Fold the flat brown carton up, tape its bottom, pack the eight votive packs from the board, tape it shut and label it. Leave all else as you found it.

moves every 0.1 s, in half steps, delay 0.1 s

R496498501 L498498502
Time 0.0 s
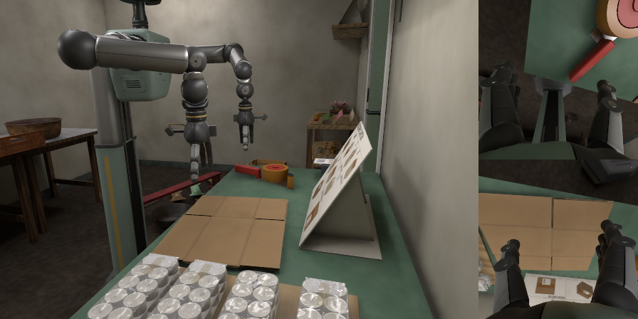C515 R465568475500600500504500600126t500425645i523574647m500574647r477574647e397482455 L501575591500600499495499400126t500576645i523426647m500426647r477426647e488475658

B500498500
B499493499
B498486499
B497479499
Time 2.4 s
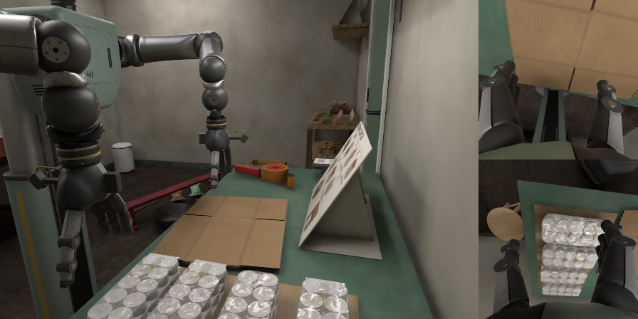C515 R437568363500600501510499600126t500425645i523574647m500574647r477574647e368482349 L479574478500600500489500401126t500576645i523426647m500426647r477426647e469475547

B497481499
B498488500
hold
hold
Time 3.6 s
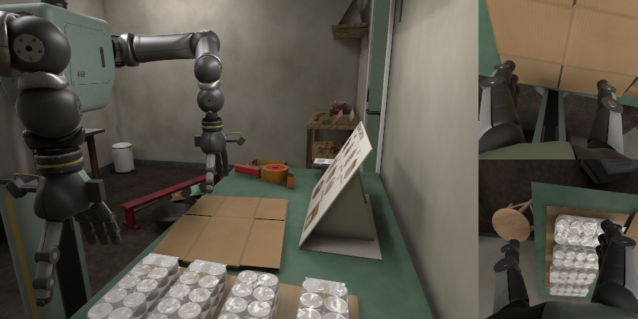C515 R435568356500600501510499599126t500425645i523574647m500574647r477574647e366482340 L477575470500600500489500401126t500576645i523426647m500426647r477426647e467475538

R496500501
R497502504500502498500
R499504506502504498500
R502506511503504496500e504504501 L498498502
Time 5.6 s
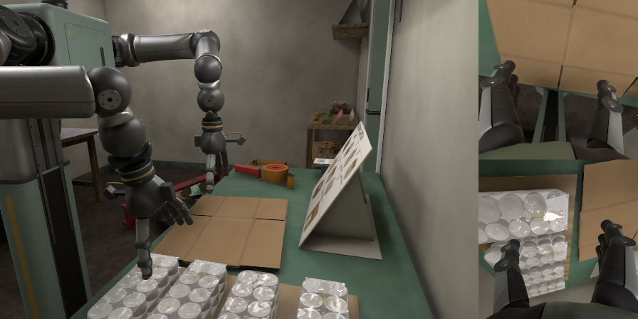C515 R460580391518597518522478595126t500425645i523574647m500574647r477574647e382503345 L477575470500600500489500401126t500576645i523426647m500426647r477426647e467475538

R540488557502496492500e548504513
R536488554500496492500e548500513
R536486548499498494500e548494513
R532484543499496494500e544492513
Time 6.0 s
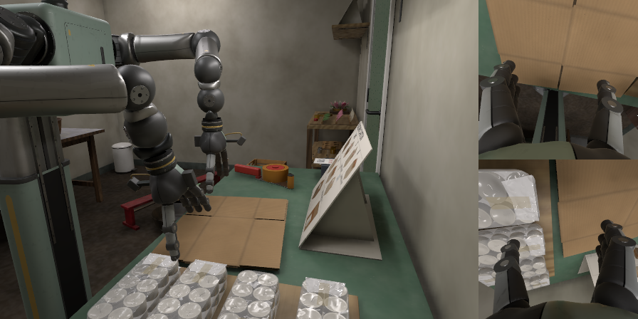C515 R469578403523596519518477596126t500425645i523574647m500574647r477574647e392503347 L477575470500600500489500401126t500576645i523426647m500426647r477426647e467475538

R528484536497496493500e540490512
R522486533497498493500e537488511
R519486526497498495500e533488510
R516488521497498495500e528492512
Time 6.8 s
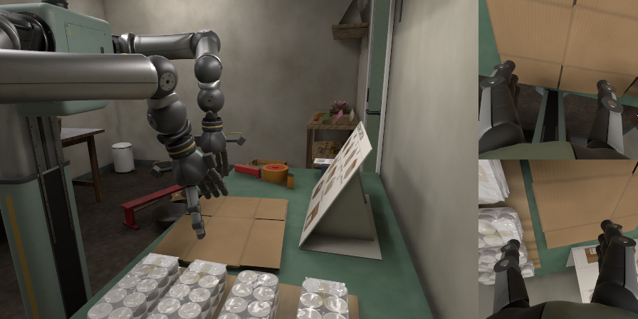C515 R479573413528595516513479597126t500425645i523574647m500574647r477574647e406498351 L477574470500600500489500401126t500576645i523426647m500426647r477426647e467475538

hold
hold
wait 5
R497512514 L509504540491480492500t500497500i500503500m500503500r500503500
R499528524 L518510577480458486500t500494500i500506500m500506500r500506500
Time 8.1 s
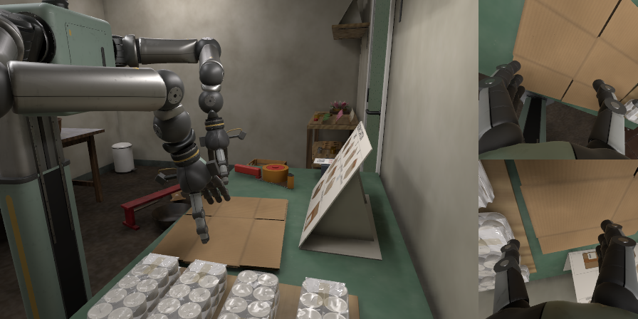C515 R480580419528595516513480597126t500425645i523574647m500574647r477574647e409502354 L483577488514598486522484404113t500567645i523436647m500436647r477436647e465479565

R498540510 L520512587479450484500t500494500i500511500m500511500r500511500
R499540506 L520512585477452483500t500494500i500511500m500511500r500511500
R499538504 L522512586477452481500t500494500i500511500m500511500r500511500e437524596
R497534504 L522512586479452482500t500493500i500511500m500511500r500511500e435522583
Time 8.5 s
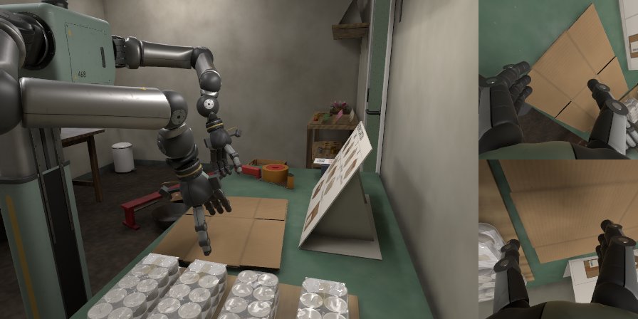C515 R480589421528595516513480597126t500425645i523574647m500574647r477574647e410507356 L489579507533592479552464423092t500559646i523449647m500449647r477449647e454485590

R498528502 L522512586479450482500t500492499i500510500m500510500r500510500e432524577
R498524500 L521512583477452481500t500490499i500505500m500505500r500505500e430520568
R498518500 L521510583477452481500t500490500i500504500m500504500r500504500
R498516500 L521510579479454484500t500490500
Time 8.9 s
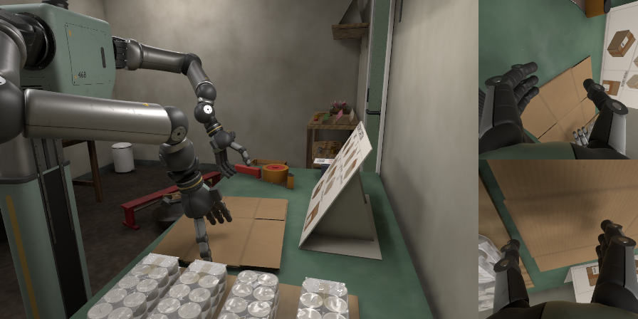C515 R480596422528595516513480597126t500425645i523574647m500574647r477574647e410510357 L495582526553583481569445454073t500551645i523460647m500460647r477460647e439489608

R498510500 L513506549488472489500t500499500i500503500m500503500r500503500
L503500515497492495500t500490499i500507499m500507499r500507499
Lt500499500i500500499m500500499r500500499
Li500499500m500499500r500499500
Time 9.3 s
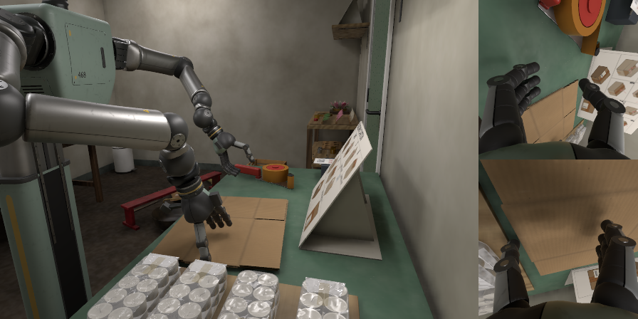C515 R480598422528595516513480597126t500425645i523574647m500574647r477574647e409511358 L498584537563577486573436475062t500544645i523463647m500463647r477463647e431491614

Lt500499500
hold
L496498501i500499500m500499500r500499500
hold
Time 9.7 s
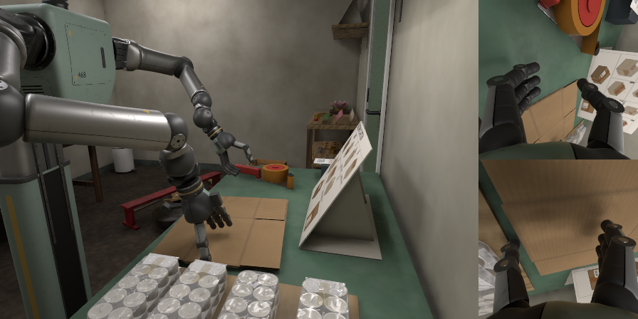C515 R480598422529594516513480597126t500425645i523574647m500574647r477574647e409511358 L498583537563577486573436475060t500541645i523463647m500463647r477463647e431491614

L496498499
hold
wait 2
R500500498
R500504498498498500500
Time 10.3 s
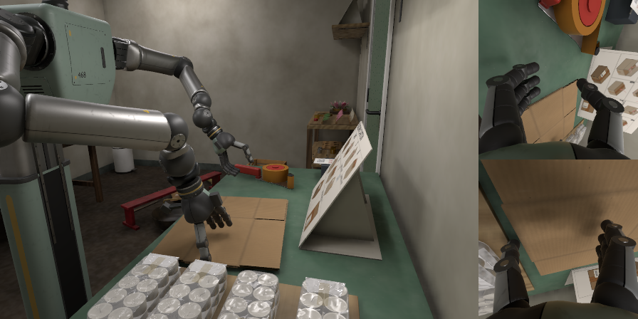C515 R480598422529594516513480597126t500425645i523574647m500574647r477574647e409511358 L498583537563577486573436475060t500540645i523462647m500462647r477462647e431491614

R498506498
R498504498
R498504498
Rt500498499
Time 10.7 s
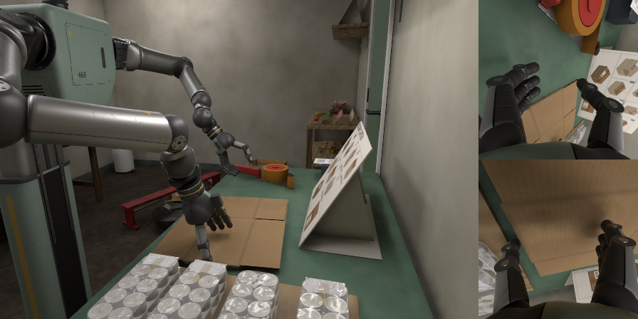C515 R481599422528595515512481597126t500426645i523574647m500574647r477574647e410511358 L498583537563577486573436475060t500540645i523462647m500462647r477462647e431491614

R500500508
R503500525
R505500538t500498499
R504500542
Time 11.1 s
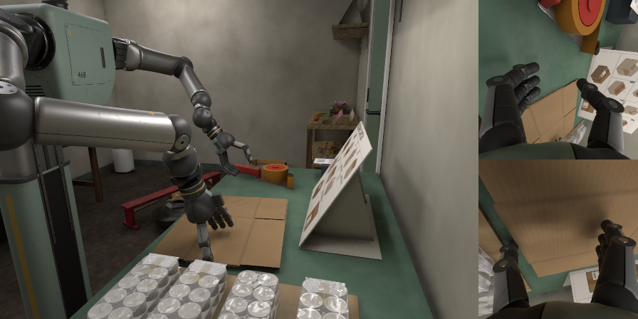C515 R481600425528595515512481597126t500423644i523574647m500574647r477574647e411512360 L498583537563577486573436475060t500540645i523462647m500462647r477462647e431491614

R506498544t500501501
R506498544
R504500542t500503502
R504502542
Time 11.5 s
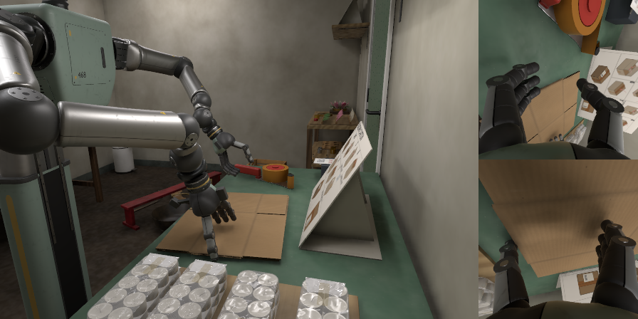C515 R483600434528595515512481597126t500422644i523574647m500574647r477574647e416515365 L498583537563577486573436475060t500540645i523462647m500462647r477462647e431491614

R504500531t500504501
R501500515
hold
Rt500504502
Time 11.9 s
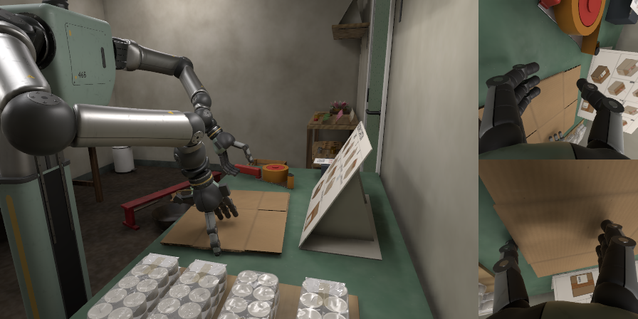C515 R484600439528595515512481598126t500422644i523574647m500574647r477574647e420517369 L498583537563577486573436475060t500540645i523462647m500462647r477462647e431491614

Rt500505502
R497480495500496498500t500507501i500497500m500497500r500497500
R495442485496490497500t500502501i500493500m500493500r500493500 L500500500
R494428477489482496500i500490500m500490500r500490500 L500500498
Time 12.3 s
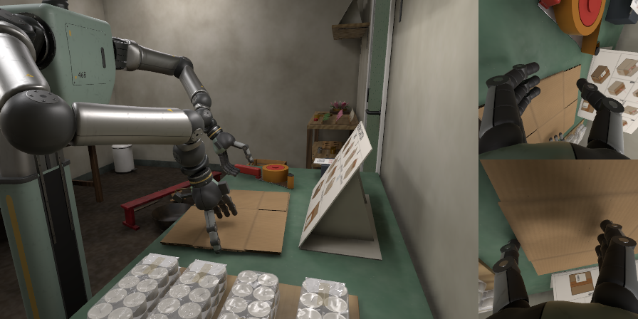C515 R483597439529595515509482598126t500427645i523572647m500572647r477572647e420516369 L498584537563577486573436475060t500540645i523462647m500462647r477462647e431491614

R490446476481472492500i500490500m500490500r500490500 L498500498
R491470474475464491500i500490500m500490500r500490500 L498500498
R491486474471458490500i500490500m500490500r500490500 L498502498
R491496474469456490500i500489500m500489500r500489500
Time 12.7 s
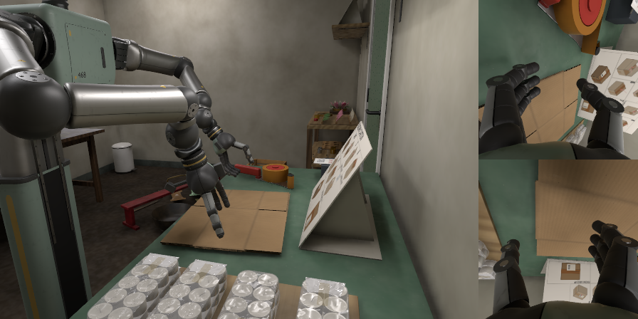C515 R482587433532594507486498599117t500424645i523559647m500559647r477559647e421510365 L498584537563577486573436475060t500540645i523462647m500462647r477462647e431492614

R490498476468456488500i500489500m500489500r500489500 L500502500
R490498476468454488500i500489500m500489500r500489500e499486494
R488498475467454490500i500489500m500489500r500489500 L498500498
R489498473469454490500t500501501i500501500m500501500r500501500 L498500498
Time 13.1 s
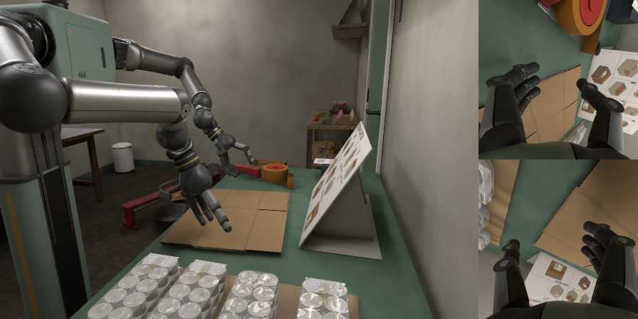C515 R480586427540592496454523586104t500425645i523546647m500546647r477546647e421507364 L498584537563577486573436475060t500540645i523462647m500462647r477462647e431492614

R489500473470454488500t500510503i500499500m500499500r500499500 L500502498
R489500473468454488500t500501500i500499500m500499500r500499500 L500502498
R488500475468454488500t500503499i500496500m500496500r500496500
R489498473470454488500t500503498i500496500m500496500r500496500 L498500500
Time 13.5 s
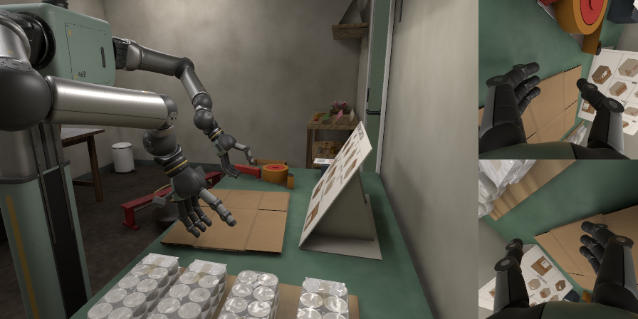C515 R479586422550586491431546556097t500429647i523544647m500544647r477544647e417505360 L499585536563577486573436475060t500540645i523462647m500462647r477462647e432492613

R489498473468454488500t500508499i500495500m500495500r500495500 L498500498
R489500473468454488500t500510499 L498502498
R489500473469452490500t500511499
R492498478475462491500t500512500 L500500500
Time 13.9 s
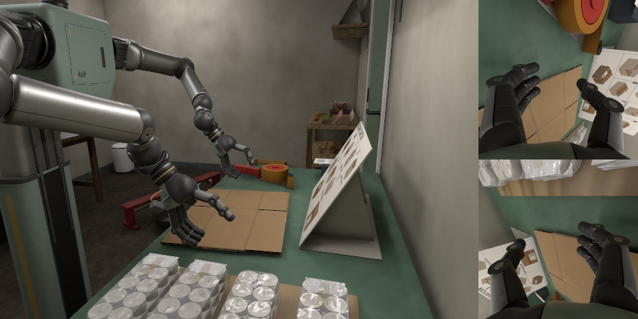C515 R477587416560579490423561517085t500436645i523539647m500539647r477539647e408502354 L499586536563577486573436475060t500540645i523462647m500462647r477462647e432492613

Rt500512500
R498498500t500512500
Rt500513500
Rt500507500
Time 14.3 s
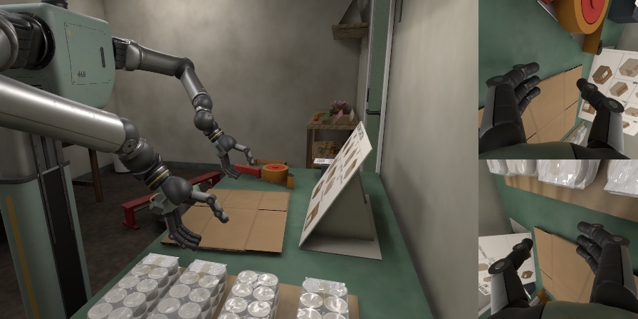C515 R476586414564577491423564503071t500450645i523538647m500538647r477538647e402500350 L499586536563577486573436475060t500540645i523462647m500462647r477462647e432493613

R498498500t500505500
Rt500504500
Rt500504500
Rt500505500 L498500500
R497518504t500509499i500495499m500495499r500495499 L498520502500502500500
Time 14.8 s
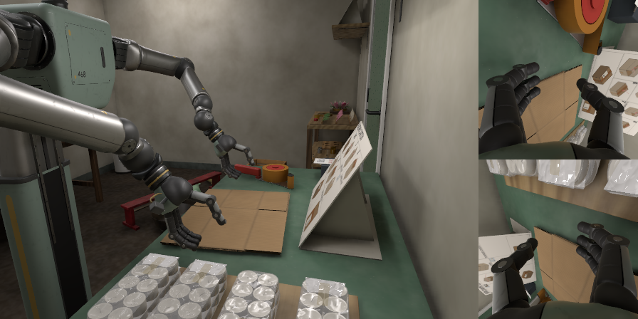C515 R476586414564577491423564503064t500457645i523538647m500538647r477538647e402500350 L499586536563577486573436475060t500540645i523462647m500462647r477462647e432493613

R495542505t500501500i500500499m500500499r500500499 L498544502
R495548507t500501500 L496546497
R496536511498500498500i500502500m500502500r500502500 L496536491
R498520512t500499500 L494522491
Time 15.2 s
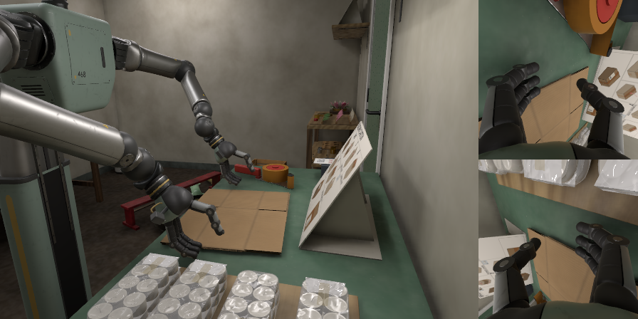C515 R476593415564577491423564503058t500461645i523537646m500537646r477537646e403503351 L499593536562577485572436474060t500540645i523462647m500462647r477462647e433496611

R496510509 L495510493
R499504506 L497504495
R498504502 L498502498
hold
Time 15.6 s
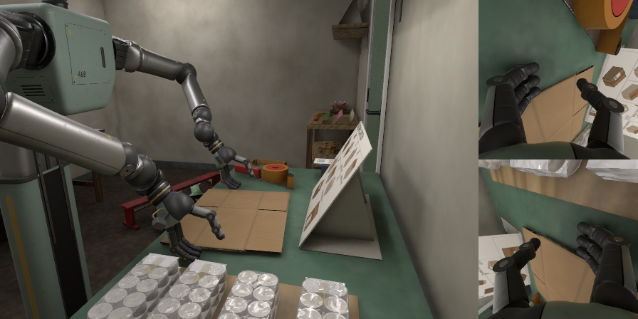C515 R476597417564576490424565503060t500461645i523538646m500538646r477538646e405505353 L498597534562577485572436474060t500540645i523462647m500462647r477462647e435498609

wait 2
L498500500
R500502500 L498502500
R500504500r500501501
R498504500r500502501 L498502500r500498501
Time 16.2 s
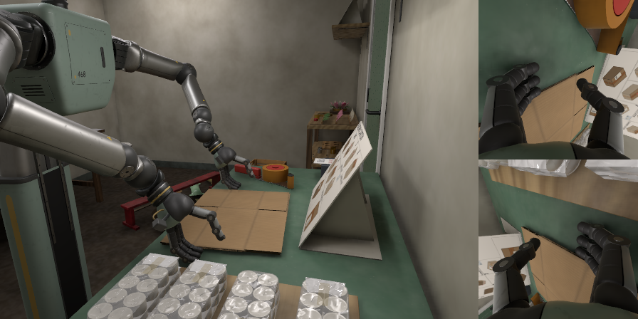C515 R476597417564576490424565503060t500460645i523538646m500538646r477536646e405505353 L498597534562577485572436474060t500540645i523462647m500462646r477463646e435498609

Rr500503501
R500502500500500500500r500504501 Lr500497501
Rr500505501
hold
Rr500506501 Lr500495500
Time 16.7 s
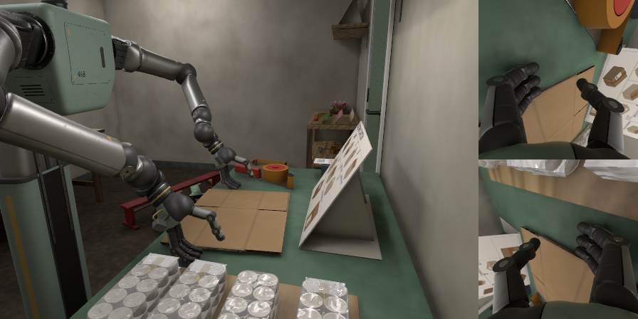C515 R476597417564576491424564503059t500460645i523538646m500537646r477536646e405505353 L498597534562577485573436474059t500540645i523462647m500463646r477464646e435498609

Lr500495501
R500498502r500507501 L498500498m500499501
R501494506500500500500 L499498496r500494501
R502494511 L498498491m500499500
R502496513r500506500 L496500487m500499500
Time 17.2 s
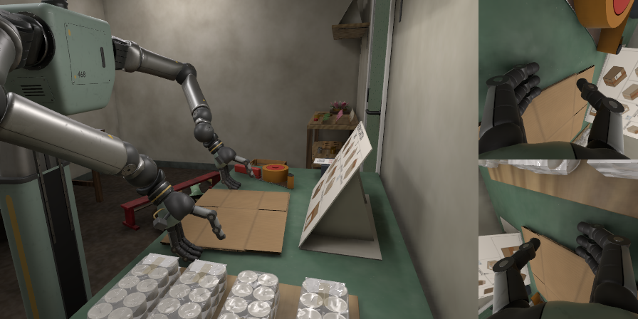C515 R476597418564577491423564503059t500460645i523538646m500538646r477539647e405506353 L498597533562577485573436474060t500540645i523462647m500462647r477463647e435498609

R499498514r500504500 L494500487r500495500
R501498516 L495500483
R500494520502500500500r500502500 L494500478m500501500r500494500
R502488523 L492500476
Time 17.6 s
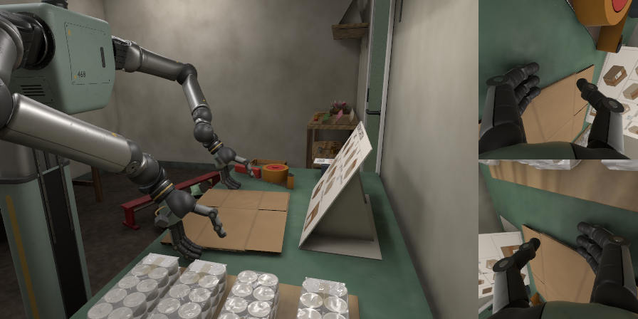C515 R477596419564576490423564502059t500460645i523538646m500538646r477541647e406506354 L498597533563577487572436473061t500540645i523462647m500461647r477462646e436499608

R503480527 L491502474
R503474529r500496500 L491502472
R502470531r500493499 L491502472
R502466533r500490499 L491502472492498500500
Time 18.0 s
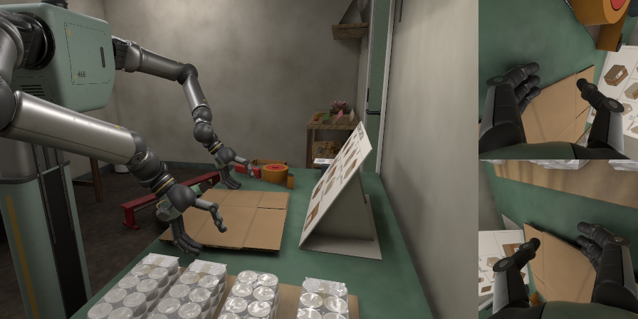C515 R477593419563577489423564499059t500460645i523538646m500538646r477547647e407506355 L498597532563577488572437472060t500540645i523462647m500462647r477462646e436499608

R502456533511508498500r500489499 L490502476492496500500
R501448535511512498500r500488500 L489502482490492500500r500495501
R501446537511514498500r500488500e544522535 L490502486490490500500
R502450533511516498500r500490500e561510544 L494504491492488500500
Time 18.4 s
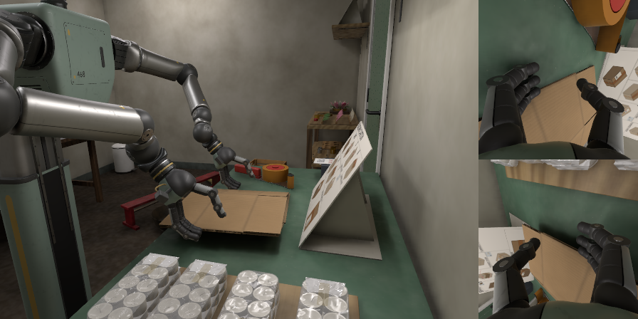C515 R477583421563577487423564501059t500460645i523538646m500538646r477540646e408508356 L498597533563577489573436474060t500540645i523462647m500462647r477462646e437499607

R503466525e546506535 L494502489
Lr500494502
Rr500502501 L494502487
Rr500504501
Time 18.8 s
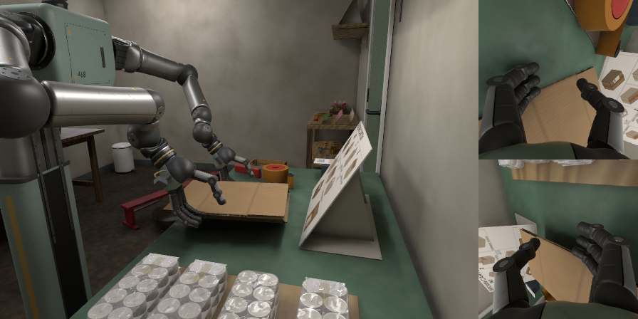C515 R477577424563577486423564506059t500460645i523538646m500538646r477530645e416508361 L498597533563577490574436477060t500540645i523462647m500462647r477462647e436500607

R502500509504504501500t500499500i500501500m500501500r500507501 L497496485496498501500t500502500i500498500m500498500r500492501
R507492507509506506500t500495500i500504500m500505500r500513501 L501464486492496509500t500505500i500494500m500494500r500488500
R511484504512506511500t500492500i500508500m500508500r500518501e514474501 L505430487491494517500t500509500i500491500m500491500r500483499
R512480502513506515500t500489500i500511500m500511500r500524500e519458496 L508410489490494519500t500511500i500489500m500489500r500484498
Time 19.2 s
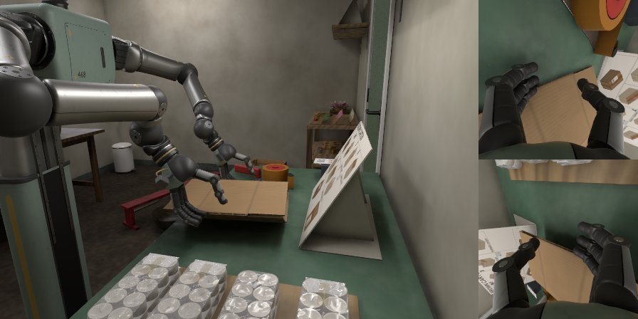C515 R478576424560579488421561509064t500458645i523540646m500540646r477534646e417508361 L499592533560579490577439479065t500542645i523459647m500459647r477453648e436498608

R510478500513506515500t500488500i500512500m500512500r500526499e517454495 L508410491492494519500t500512500i500489500m500488499r500484497
R511472498513506515500t500488500i500512500m500512500r500526497e514452492 L512414492492494521500t500513500i500488500m500488500r500484497
R515466497513504517500t500487500i500512500m500512500r500523496e512450492 L513424494494494521500t500513500i500488500m500488500r500486497
R519460498513502519500t500487500i500512500m500512500r500521496e512446492 L515434495496496522500t500512500i500488500m500488500r500487498
